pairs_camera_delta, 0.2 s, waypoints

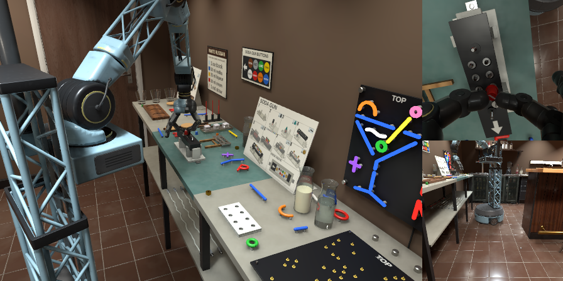R -128 -47 1557, 0 93 38, -99 5 -11, 8, tips 0 -17 158, 30 95 176, 0 14 160, -30 95 176. Base. Camera 1554, 0 -93 -37

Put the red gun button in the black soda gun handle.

position x=-1 y=+3 z=+3 grip=-8 thumb thumb_x=+0 thumb_y=+3 thumb_z=-2 index index_x=+0 index_y=+0 index_z=+0 middle middle_x=+0 middle_y=-5 middle_z=-2 ring ring_x=+0 ring_y=+0 ring_z=-1 | base forward=+0 left=+0 turn_left=+0.0
